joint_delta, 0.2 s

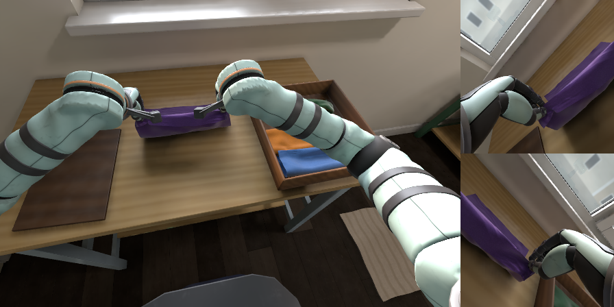R joints 65 36 -41 110 62 -115 99, 584 -84 106, 14 0 -99, 99 1 14, 0, tips 13 37 102, 17 47 104, 3 48 104. L joints 62 41 -38 113 63 -114 96, 583 121 107, 14 0 -99, -99 -1 -14, 0, tips 13 -36 102, 17 -47 104, 3 -47 104. Torso joints 155. Base. Camera 199 -16 493, 53 -14 -84, -18 -98 5

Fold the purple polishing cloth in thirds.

R469502488537485488524500t501505498i500495498m500500499 L468503489537484490524500t500495498i500505498m500500500 B500500500
